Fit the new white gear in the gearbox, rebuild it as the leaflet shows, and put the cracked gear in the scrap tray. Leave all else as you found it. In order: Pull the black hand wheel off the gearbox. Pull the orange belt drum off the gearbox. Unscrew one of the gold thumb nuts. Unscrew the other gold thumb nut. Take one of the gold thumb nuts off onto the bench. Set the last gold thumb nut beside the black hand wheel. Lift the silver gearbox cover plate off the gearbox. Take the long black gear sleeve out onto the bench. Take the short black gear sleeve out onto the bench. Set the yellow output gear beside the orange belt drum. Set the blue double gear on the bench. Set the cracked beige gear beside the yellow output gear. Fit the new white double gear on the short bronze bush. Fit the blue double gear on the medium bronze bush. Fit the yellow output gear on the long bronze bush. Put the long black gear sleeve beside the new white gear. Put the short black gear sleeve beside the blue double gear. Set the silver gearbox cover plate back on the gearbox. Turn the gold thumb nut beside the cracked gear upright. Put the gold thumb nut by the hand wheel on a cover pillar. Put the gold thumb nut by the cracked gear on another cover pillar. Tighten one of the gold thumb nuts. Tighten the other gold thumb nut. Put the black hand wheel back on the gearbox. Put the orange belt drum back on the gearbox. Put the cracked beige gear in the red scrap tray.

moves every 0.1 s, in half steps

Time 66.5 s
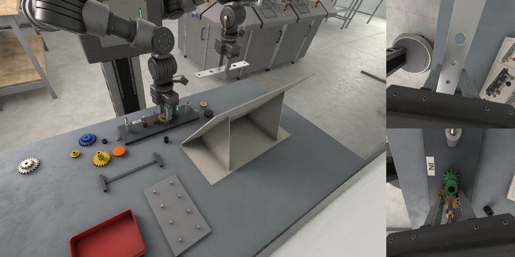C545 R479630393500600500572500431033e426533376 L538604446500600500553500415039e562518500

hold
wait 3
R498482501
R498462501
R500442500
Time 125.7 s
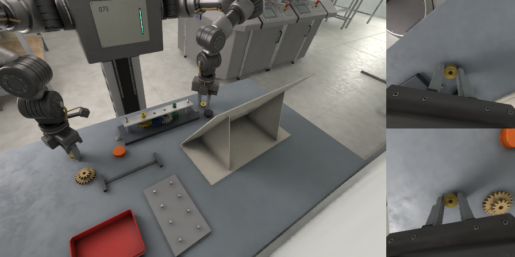C545 R407637346500600500588501452029e354538353 L519637423500600500597500474027e555539463

R508470506499494498500 L500468500e498472507
R524458518500486500500 L500446500e495456512
R543456533501476502500 L499436502e494452516
R564454546500466500500 L501430502e496452520
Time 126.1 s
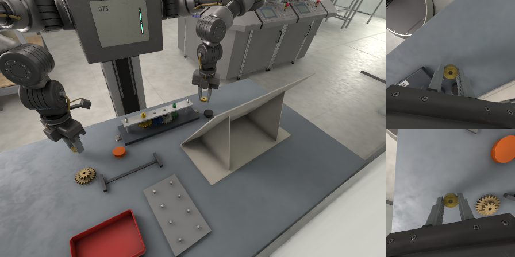C545 R410631348500600500591500458029e357533353 L519629423500600500597500474027e554532465

R576452552500458500500 L500430500501498502500e493454519
R579452556500456500500 L491436490501494502500e485458505
R580452558500456500500 L475446478502486499500
R580454558500456500500 L454464459502472499500
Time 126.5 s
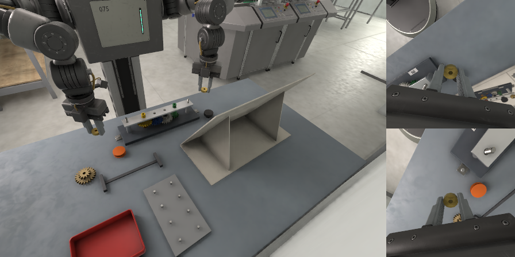C545 R427620361500600500599500489029e372525356 L517614421500600500598500479027e552523467

R579458554500456500500 L440484445500462500500
R576466552502458499500 L434496440500460500500
R569478548502462499500 L440500447500464500500
R550492535500472500500 L458504463498474501500
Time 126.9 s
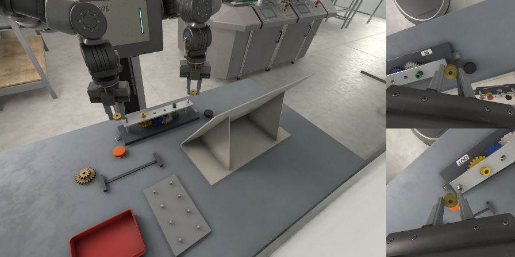C545 R443613371500600500598500519029e387519361 L504612410500600501600500506027e542523454

R530502522500482500500 L475508478498486501500
R514510511 L489510493498494501500
R503514503e506502500 L497512497500498500500e496502495
R500516500 L500514500
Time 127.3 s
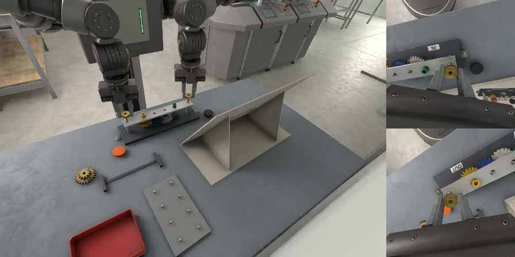C545 R447614374500600500596500527029e392520362 L501614407500600500599500513027e539525451

R498514501 L500514500
R500510500 L499510502
L500504500
R500500500
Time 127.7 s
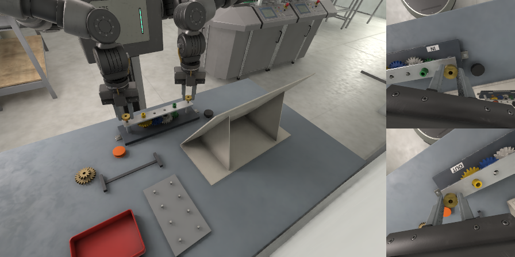C545 R447617374499600500596500527029e393521361 L501617407500600500599500512027e539526450

hold
hold
R500504500 L500504500
R500510500 L500510500
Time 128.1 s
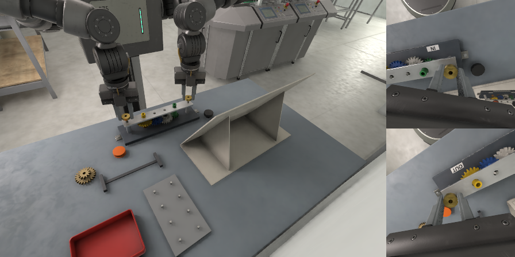C545 R447617374500600500596500527029e393521361 L501617407500600500599500512027e539526450

R500514500 L500514500
R500512500 L500512500
L500508500
R501502502
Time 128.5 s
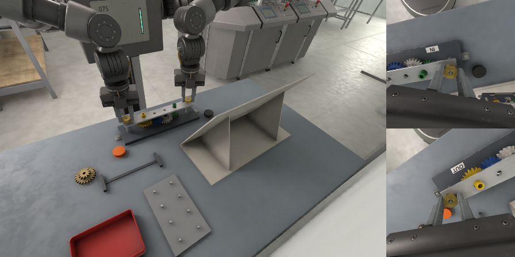C545 R447619374500600500596500527029e393522361 L501619407500600500599500512027e540527449

hold
hold
R500500500 L500500500
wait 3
R500500500500522500500 L500502500500520500500
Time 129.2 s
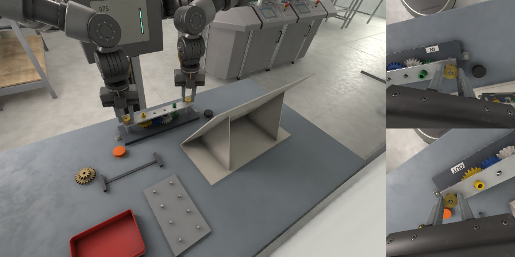C545 R447619374500600500596500527029e393522361 L501619407500600500599500512027e540527449

R501502502499548498500 L502502499500548500500
R501502502499582498500 L502502499498582501500
R501502502500608500500 L500502500498608501500e494484502
R501502502502624499500 L500502500498624501500
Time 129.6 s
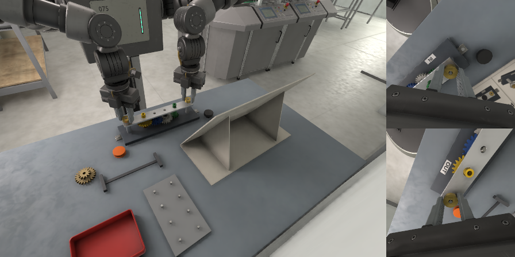C545 R447619374499600500593500464029e393524360 L501619407500600500587500451027e539526449

R501502502501628498500 L500502500500628500500
R501502502500626500500e496514495 L500502500500626500500e492484500
R501502502500626500500 L500502500500626500500
R501502502500626500500e499510496 L500502500500626500500e490482501
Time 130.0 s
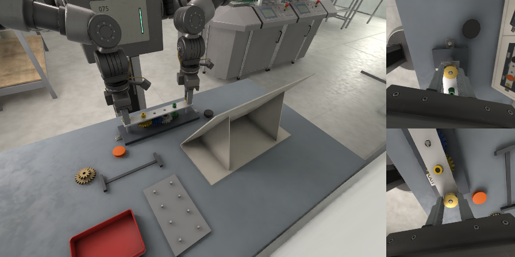C545 R447619374500600500530500405029e392528358 L501619407500600500516500401027e537522449

R501502502500626500500e501494502 L500502500500626500500
R501502502500628500500 L500502500500628500500
R501502502500626500500e499506498 L500502500500626500500e490482501
R501502502500628500500e500502500 L500502500500628500500
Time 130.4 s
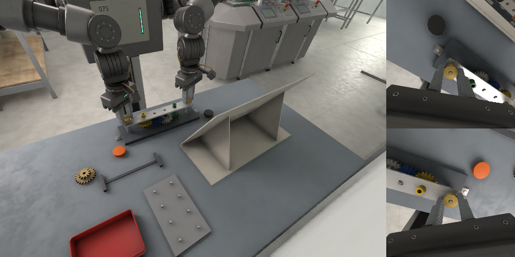C545 R447619374500600500444500417029e392528358 L501619407500600500433500426027e535519449

R501502502500626500500e503494503 L500502500500626500500
R501502502500626500500 L500502500500628500500
R501502502500626500500e499506498 L501502502500628500500e487482500
R501502502500628500500e500500500 L501502502501626502500
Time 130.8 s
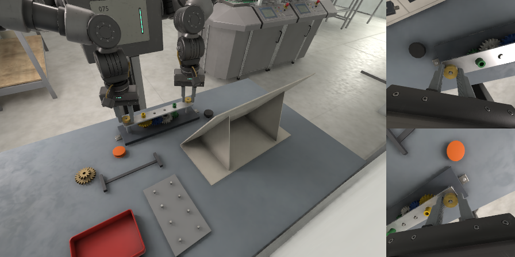C545 R447619374500600500402500480029e392528358 L501619407500600500400500495027e532515449

R501502502500628500500e503490503 L501502502500626500500e500500500
R501502502500628500500 L501502502500626500500
R501502502500626500500 L501502502501626502500
R501502502500626500500e500504500 L501502502500628500500e502504499
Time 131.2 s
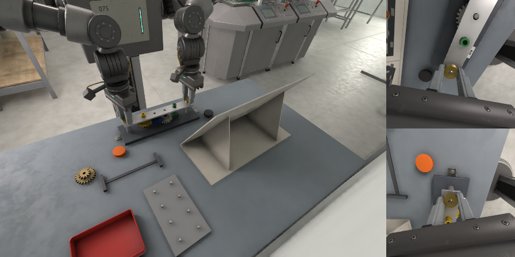C545 R447619374500600500432500573029e392528358 L501619407500600500443500582027e531514449

R501502502500626500500e504490505 L500502500500628500500
R501502502500628500500 L502502499500628500500e502504499
R501502502500626500500 L502502499500626500500e504506499
R501502502500626500500 L502502499500626500500
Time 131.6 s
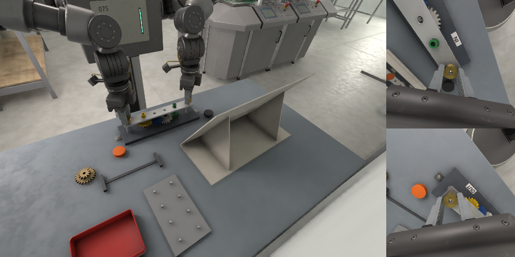C545 R447619374500600500514500599029e392528358 L501619407500600500529500596027e532514449

R501502502500614500515e499504498 L502502499500614500514
R501502502500556500508 L502502499500556500510
R501502502500486500500 L502502499500486500500
R502500499500426500500e499486504 L500502500500424500500
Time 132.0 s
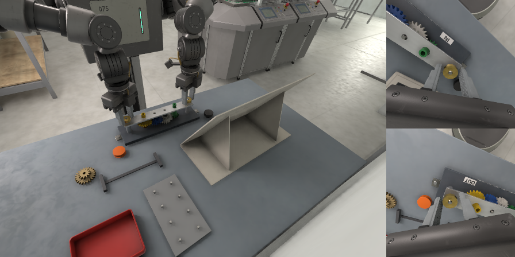C545 R447620374500600500537500593037e392529358 L501620407500600500551500586037e531514449

R502500499500392500500 L500500500500392500500
R500498500500376500500 L498498501500376500500
R499498502500372500500e500482506 L501498502500372500500
R500500500500372500500 L500500500500372500500
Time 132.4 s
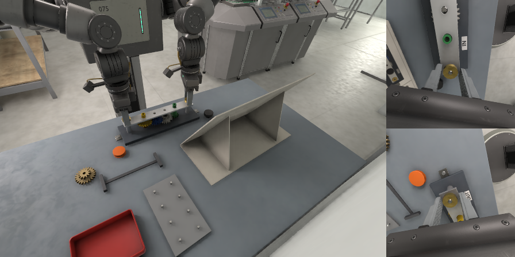C545 R447620374500600500453500588037e393525359 L501619407500600500467500594037e534518449

R500500500500374500500e503482510 L500500500500374500500e508512498
R500500500500374500500 L500500500500374500500
R500500500500374500500 L501500502500374500500
R500500500500374500500e505482509 L500500500500374500500
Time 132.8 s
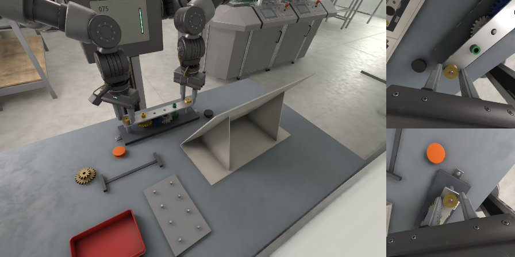C545 R447620374500600500402500519037e394522361 L501619407500600500406500533037e536521450

R500500500500372500500 L500500500500372500500
R500498500500374500500 L500502500500374500500
R500500500500376500500e505482511 L500500500500376500500e506514498
R500500500500374500500 L500500500500374500500
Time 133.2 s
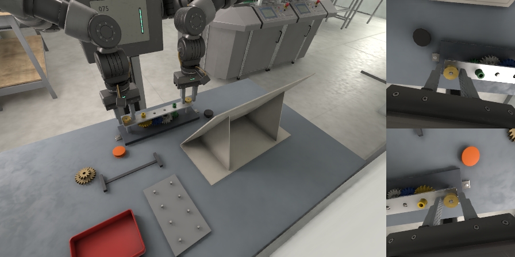C545 R447620374500600500424500435037e395519363 L501619407500600500415500447037e539525449

R498500501500372500500 L500500500500372500500
R500498500500374500500e505484511 L500500500500374500500
R500500500500374500500 L498500501502374499500
R500500500500372500500 L498500501502372499500e499502498
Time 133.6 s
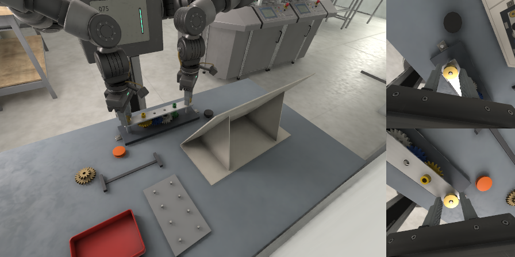C545 R447620374500600500504500400037e396515365 L501619407500600500489500401037e540529449

R500500500500374500500e498502499 L500500500500374500500e496490501
R500498500500374500500 L500500500500374500500
R500500500502374499500 L498500501500372500500e504506501
R500500500500372500500e499502496 L500500500500372500500e496492501
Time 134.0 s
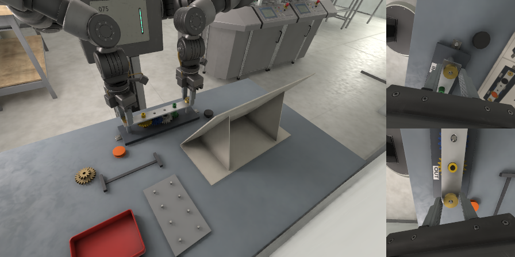C545 R447620374500600500580500441037e396514366 L501620407500600500571500430037e540529449

R501500502500372500500 L501500502500374500500
R498500501500374500500 L500498500500374500500e502504499
R499500498500386500483 L500500500500386500483
R501500502500444500500 L500500500500444500500
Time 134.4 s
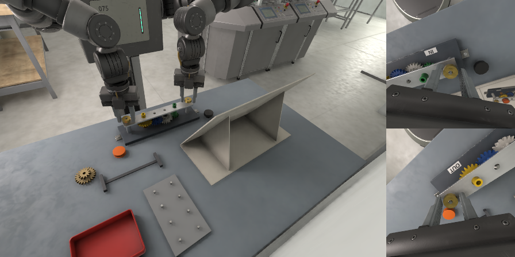C545 R447620374500600500598500519037e396514366 L501619407500600500600500504037e540529449

R500500500500516500500 L501502502500514500500
R500500500500576500500 L500500500500574500500e494486502
R500500500500608500500 L500500500500610500500
R500500500500624500500 L500500500500626500500
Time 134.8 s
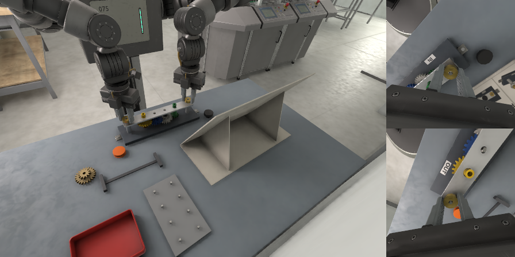C545 R447620374500600500594500465029e396516365 L501620407500600500587500451027e540527449

R500500500500626500500e493514492 L500500500500628500500e492482500
R500500500500628500500 L500500500500628500490
R500500500500626500500 L500500500500626500500
R498500501500626500500e495514489 L500500500500626500500e490480501
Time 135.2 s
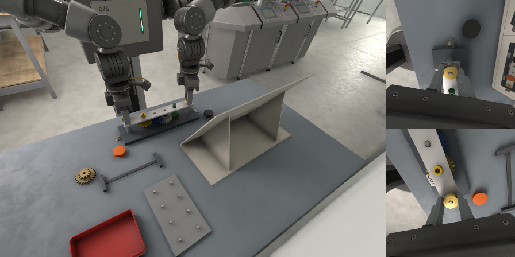C545 R447620374500600500530500405029e394519363 L501620407500600500516500401027e538524449

R498500501500626500500 L500500500500626500500
R499500502500626500500 L500500500500626500500
R499500502500628500500e496514493 L500500500500628500500e490482501
R501500502500628500500 L500500500500628500500
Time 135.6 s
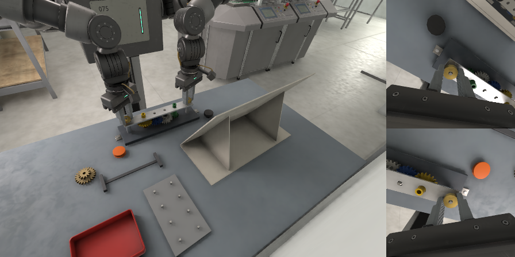C545 R447620374500600500444500417027e393522361 L501620407500600500432500426027e536520449

R501500502500626500500 L501500502500626500500
R501500502500626500500 L501500502500626500500e488480502
R501500502500626500490 L501500502500626500500
R501500502500626500500e496514493 L501500502500626500500
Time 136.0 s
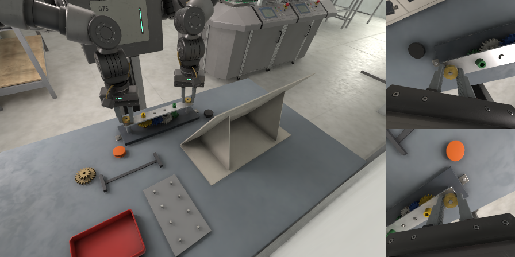C545 R447620374500600500400500492027e393526359 L501620407500600500400500507027e533517449

R501500502500626500500 L501500502500626500500
R501500502500626500500 L501500502500626500500e496494499
R501500502500628500500e496510495 L501500502500628500500
R501500502500628500500e501492504 L502500501500628500500
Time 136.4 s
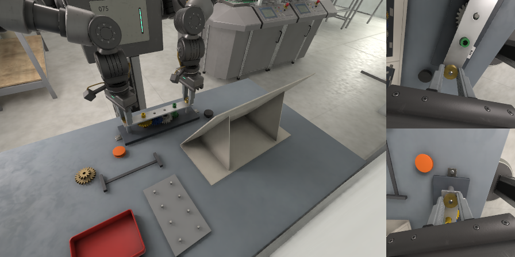C545 R447620374500600500432500573027e392529358 L501620407500600500443500582027e532515449

R501500502500626500500 L502500501500628500500e504504501
R501500502500626500500 L502500501500626500500
R501500502500628500500e496510495 L502500501500626500500
R501500502500626500500e501494502 L502500499500626500500
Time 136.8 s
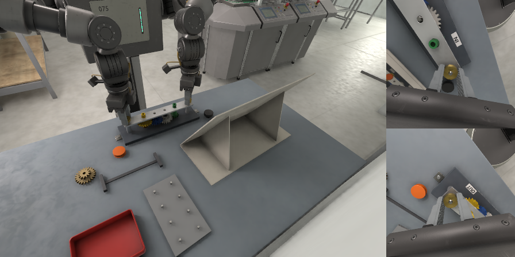C545 R447620374500600500515500599027e392529358 L501620407500600500529500596027e531514449

R501500502500618500500e502488506 L502500499500620500500
R501500502500576500500 L502498499500576500500
L502498499500530500500
R501498502500506500500
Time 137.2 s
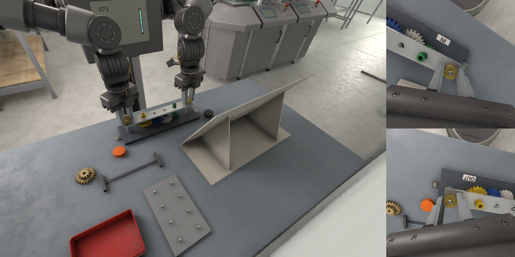C545 R447620374500600500556500583027e392528358 L501620407500600500568500573027e529512449

hold
hold
R501498502500478500514 L502498499500478500515
R501498502500452500510 L502498499500452500510
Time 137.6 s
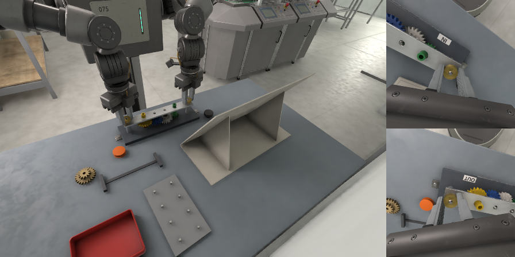C545 R447620374500600500548500587031e392528358 L501620407500600500561500579035e529512449

R501498502500418500500 L502498499500416500500
R501500502500390500500e504484507 L500500500500390500500
R500502500500378500500 L498500501500376500500
R500500500500374500500 L500502500500374500500
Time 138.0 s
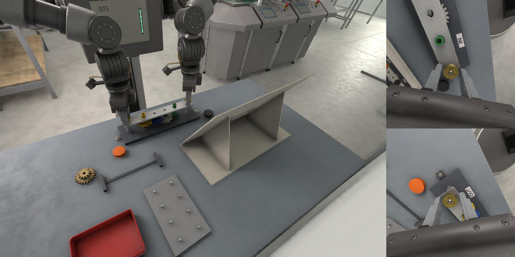C545 R447620374500600500475500597037e393525360 L501620407500600500489500599037e532515449

R500500500500374500500e502482508 L501500502500374500500
R500498500500372500500 L500500500500372500500
R500498500500372500500 L498500501500372500500e508514498
R500500500500372500500 L500500500500372500500
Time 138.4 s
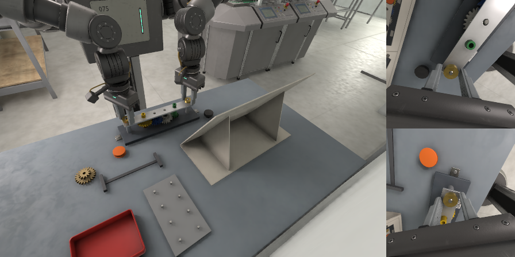C545 R447620374500600500408500540037e394522361 L501620407500600500415500553037e535519449

R500500500500374500500e505482509 L500500500500374500500
R500500500500374500500 L500500500500374500500
R500498500499374498500e503480511 L500500500502374499500
R498500501500374500500 L501500502502374499500
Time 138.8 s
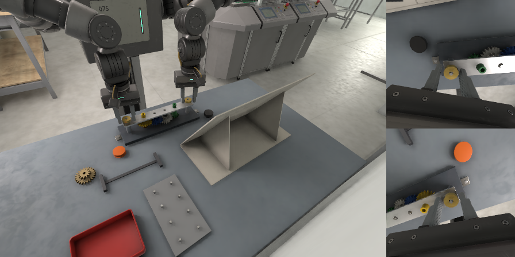C545 R447620374500600500412500453037e395518363 L501620407500600500406500466037e537523449

R500500500500374500500 L498500501500374500500e508516500
R500500500500374500500 L498500501500374500500
R500500500500372500500 L500500500500372500500
R500498500500374500500e498498501 L500500500500374500500e506514498
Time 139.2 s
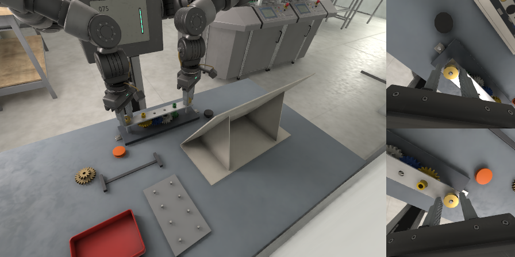C545 R447620374500600500482500402037e396516365 L501620407500600500468500405037e540527449

R500498500500374500500 L500500500500374500500
R500500500500374500500 L500500500502374499500e501506498
R500500500500374500500e500500500 L500500500502374499500e496492499
R500500500500374500500 L500500500500374500500
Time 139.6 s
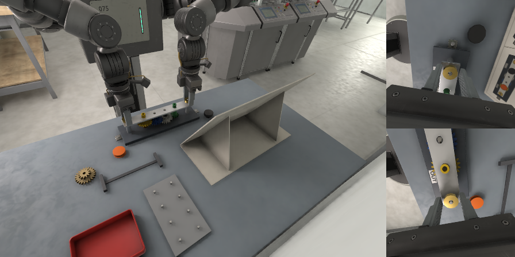C545 R447620374500600500565500424037e396515365 L501620407500600500554500416037e540528449

R500500500502374499500 L498498501500374500500e502504501
R500500500500372500500 L498500501500372500500e500500500
R500500500500374500500 L500500500500374500500e496492499
R498500501500386500483 L501500502500386500483
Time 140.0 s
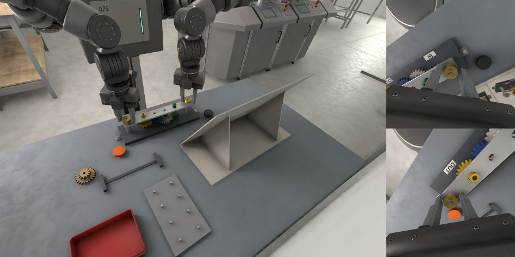C545 R447620374500600500600500504037e397513367 L501620407500600500599500489037e540528449

R500498500500446500500 L500498500500446500500
R500500500500514500500 L500500500500514500500
R501500502500574500500 L502500499500574500500e494486502
R500500500500608500500 L502500499500610500500
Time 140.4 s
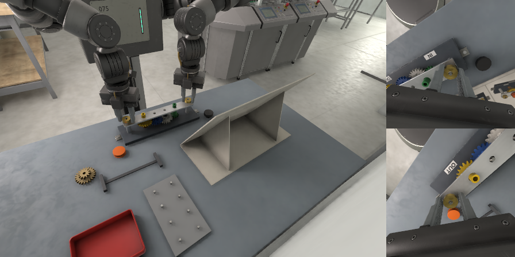C545 R447620374500600500599500486030e397513367 L501620407500600500596500472027e540527449

R500500500500624500500 L500500500500626500500
R500500500500626500500 L500500500500628500490e489482499
R500500500500626500500 L500500500500628500500
R498500501500628500500e495514491 L500500500500628500500
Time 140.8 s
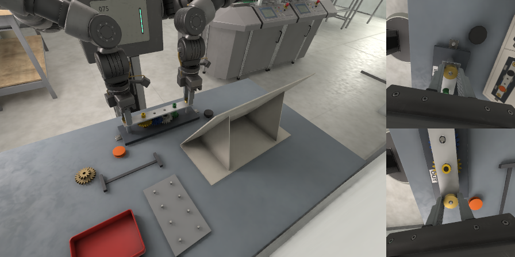C545 R447620374500600500551500414029e395517364 L501620407500600500538500407027e538524449

R498500501500628500500 L500500500500626500500
R498500501500628500500 L500500500500626500500e487480500
R498500501500628500500 L500500500500628500500
R499500502500626500500 L500500500500626500500
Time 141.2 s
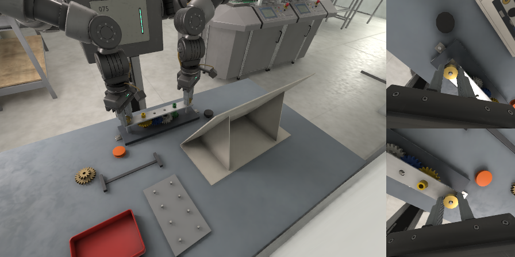C545 R447620374500600500475500403029e394521362 L501620407500600500461500408027e535520449

R497500503500626500500e495514491 L501500502500626500500e487480500
R497500503500628500500 L501500502500628500500
R499500504500628500500 L501500502500628500500
R499500504502626499500e496514493 L501500502500628500500e486482502
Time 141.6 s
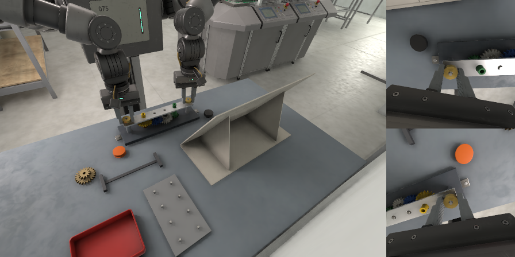C545 R447620373500600500405500470029e393524360 L501620407500600500401500484027e533517449

R499500504502626499500 L501500502500628500500
R500500506500628500500 L501500502500628500500e498496501
R500500506500626500500 L501500502500626500500
R502500506502626499500 L501500502500626500500
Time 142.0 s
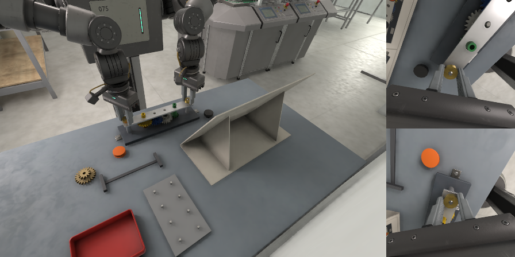C545 R446620373500600499417500556029e393527359 L501620407500600500426500567027e532515449

R502500506502626499500e496514495 L502500501500628500500e502504501
R504500505502626499500e501498502 L502500501500626500500
R503500503500626500500e501490504 L502500501500626500500
R503500503500626500500 L502500501500628500500e504504501
